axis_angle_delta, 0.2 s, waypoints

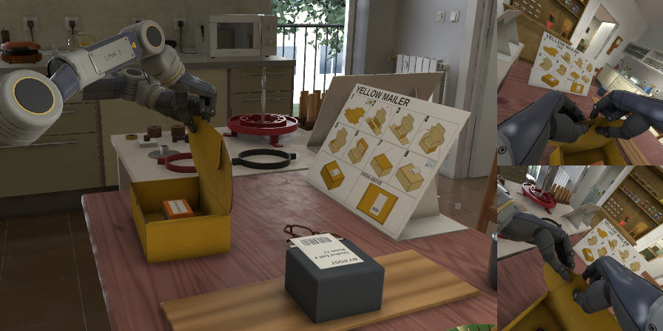R 691 64 957, 11 4 -99, 95 29 12, 0, tips 16 38 122, 17 57 122, 6 44 65, -10 41 59, -22 41 53. L 699 107 956, -6 -93 -37, -100 6 1, 0, tips 16 -38 125, 20 -50 124, 4 -51 124, -12 -52 121, -28 -52 109. Base. Camera 350 -1021 1219, 38 88 -30, 92 -39 1

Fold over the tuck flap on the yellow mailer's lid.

right position: -0.4 -0.2 -0.4; rotation: -0.49 0.85 -0.18 0.8; thumb: 0.0 -0.2 0.0; index: 0.0 0.0 -0.1; middle: 0.0 0.0 0.1; ring: 0.1 0.0 0.1; little: 0.1 -0.1 0.1
left position: 0.1 0.1 -0.1; rotation: 0.13 0.86 0.50 0.3; thumb: 0.2 -3.3 -1.6; index: -0.1 1.3 -0.7; middle: 0.1 0.9 -0.5; ring: 0.0 0.2 -0.1; little: 0.0 0.1 0.0
base: 0.0 0.0 0.0
